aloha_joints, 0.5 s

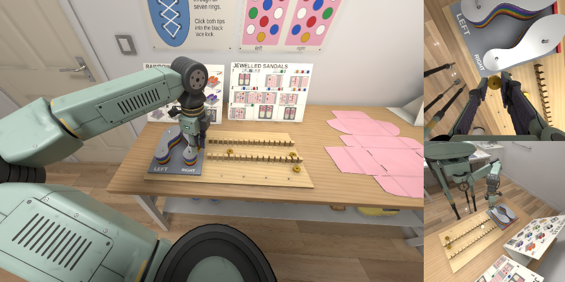R joints -80 112 69 123 61 94 -118, 577 75 126, 0 0 -100, 94 -35 0, 25. Torso joints 584. Base. Head 3 45. Camera 238 4 496, 71 4 -71, 5 -100 0
[-1.400, 1.946, 1.206, 2.147, 1.059, 1.647, -2.055, 0.21, 0.584, 0.000, 0.000, 0.000, 0.051, 0.785]

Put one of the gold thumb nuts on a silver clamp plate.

[-1.432, 1.965, 1.256, 2.074, 1.072, 1.636, -2.682, 0.00, 0.583, 0.000, 0.000, 0.000, 0.050, 0.785]
